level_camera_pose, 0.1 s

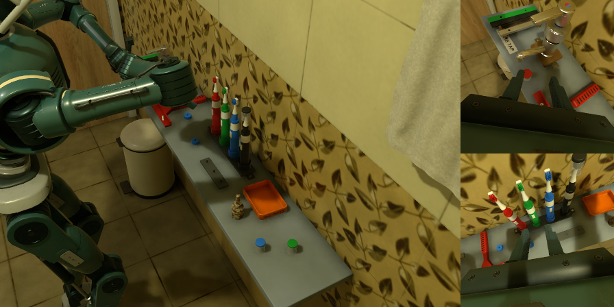R -115 780 1089, 69 68 25, 33 1 -94, 29. L -305 886 1404, 16 69 71, 97 1 -23, 47. Camera 1003, 0 67 74, 100 0 0
R471695522569568525533501406029 L424721601516569571597501477047

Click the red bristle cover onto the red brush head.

R472695517565568536547501412029 L423727601505569572600501493047
